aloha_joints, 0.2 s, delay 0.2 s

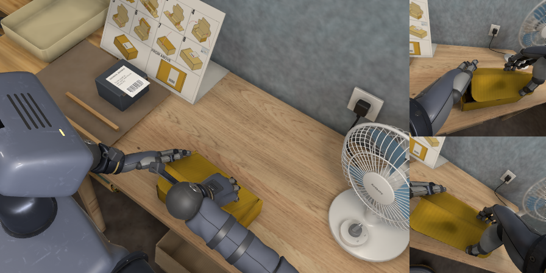R joints 48 32 -74 137 18 -106 88, 397 -61 134, 4 9 -100, 100 -7 4, 76, tips 15 1 125, 21 91 125, 4 94 125, -12 91 121, -28 90 109. L joints 27 59 -71 137 1 -42 114, 374 57 106, 4 -74 -67, -100 -6 1, 29, tips 56 -104 74, 27 -143 96, 4 -154 102, -17 -145 97, -40 -122 85. Torso joints 682. Base. Camera -30 -393 1116, 46 38 -80, 64 -77 1
[0.476, 1.026, -1.237, 2.386, 0.021, -0.742, 1.996, 0.31, 0.056, -0.104, 0.074, 0.027, -0.143, 0.096, 0.004, -0.154, 0.102, -0.017, -0.145, 0.097, -0.040, -0.122, 0.085, 0.845, 0.555, -1.294, 2.387, 0.317, -1.849, 1.536, 0.79, 0.015, 0.001, 0.125, 0.021, 0.091, 0.125, 0.004, 0.094, 0.125, -0.012, 0.091, 0.121, -0.028, 0.090, 0.109, 0.682, 0.000, 0.000, 0.000]

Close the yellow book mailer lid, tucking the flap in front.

[0.521, 1.126, -1.211, 2.417, 0.114, -0.687, 1.984, 0.31, 0.055, -0.104, 0.074, 0.027, -0.143, 0.096, 0.005, -0.153, 0.102, -0.017, -0.145, 0.097, -0.039, -0.123, 0.086, 0.836, 0.563, -1.327, 2.389, 0.247, -1.826, 1.538, 0.60, 0.015, 0.005, 0.125, 0.021, 0.086, 0.125, 0.004, 0.088, 0.125, -0.012, 0.088, 0.122, -0.028, 0.087, 0.109, 0.682, 0.000, 0.000, 0.000]
